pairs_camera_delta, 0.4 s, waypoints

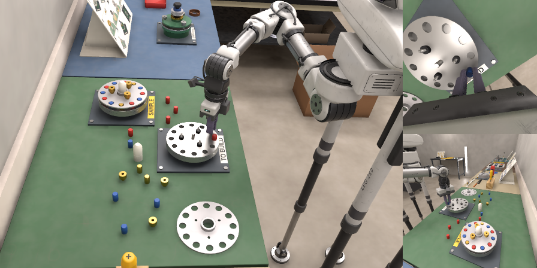R 32 -20 1254, -8 75 65, 41 -57 71, 15. Base. Camera 1729, 8 -75 -65

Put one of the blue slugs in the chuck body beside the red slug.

position x=+0 y=+3 z=+2 grip=+12 | base forward=+0 left=+0 turn_left=+0.0
